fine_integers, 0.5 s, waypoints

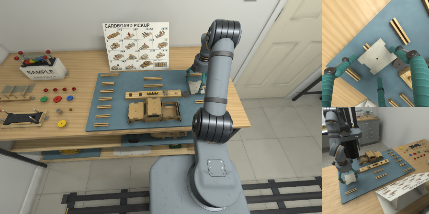R 637 -102 54, -1 0 -100, -100 -3 1, 115. Base. Camera 10 165 775, 54 -3 -84, -6 -100 0
63725,-10217,5436,22536,-21872,-96,11549,0,0,0

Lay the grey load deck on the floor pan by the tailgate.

63701,-10125,3252,22568,-21891,-33,11549,-1,14,0
